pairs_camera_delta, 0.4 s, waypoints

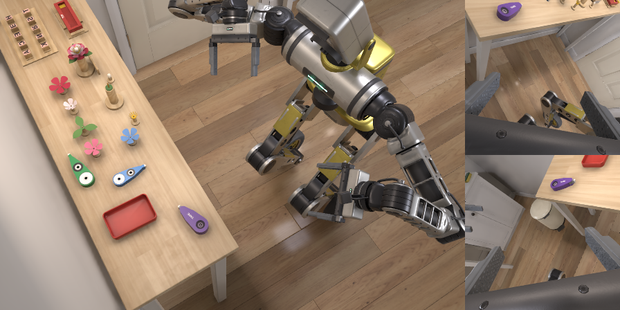R 3 -221 1236, -2 98 19, -87 -11 47, 110. L 213 87 1160, -68 -4 73, 20 -97 13, 110. Base. Camera 1272, 1 -45 -89

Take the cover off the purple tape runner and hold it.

R: position x=+0 y=+0 z=+0 | L: position x=+0 y=+0 z=+0 | base forward=+59 left=+0 turn_left=-0.1
